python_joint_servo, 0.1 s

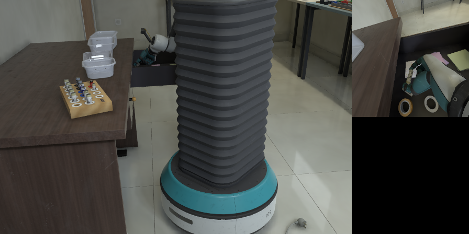R joints -51 28 74 -35 -52 -142, -47 -595 636, 48 -57 -67, -84 -52 -15, 28, tips 16 18 124, 15 77 125, 7 45 63, -10 42 57, -22 41 51. Torso joints 343. Base. Camera 1106 797 1141, -65 -63 -42, -68 73 -3
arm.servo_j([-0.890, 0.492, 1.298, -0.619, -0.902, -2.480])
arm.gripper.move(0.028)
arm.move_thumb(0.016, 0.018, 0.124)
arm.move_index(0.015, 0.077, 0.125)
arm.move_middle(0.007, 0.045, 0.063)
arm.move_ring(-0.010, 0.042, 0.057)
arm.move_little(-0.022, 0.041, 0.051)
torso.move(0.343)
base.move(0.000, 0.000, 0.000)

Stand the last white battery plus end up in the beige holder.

arm.servo_j([-0.921, 0.443, 1.420, -0.556, -1.031, -2.125])
arm.gripper.move(0.013)
arm.move_thumb(0.016, 0.029, 0.123)
arm.move_index(0.017, 0.065, 0.124)
arm.move_middle(0.007, 0.045, 0.062)
arm.move_little(-0.021, 0.041, 0.052)
